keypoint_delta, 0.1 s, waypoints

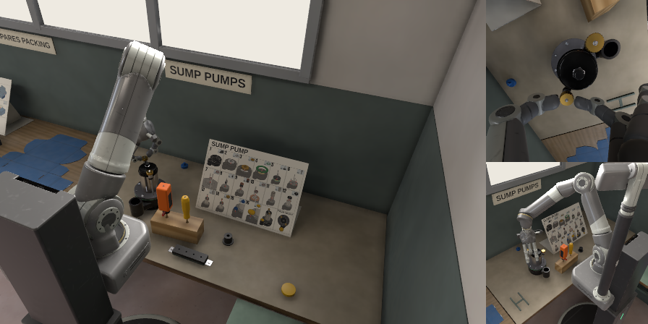R -372 833 1144, 0 100 1, -71 1 -70, 23, tips 0 -24 158, 30 124 157, 0 22 160, -30 125 157. Base. Camera 1029, 3 59 81, 100 -4 0

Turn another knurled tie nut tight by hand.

R499501500495500498507500502t500504500i500500500m500496500r500500500 B500500500
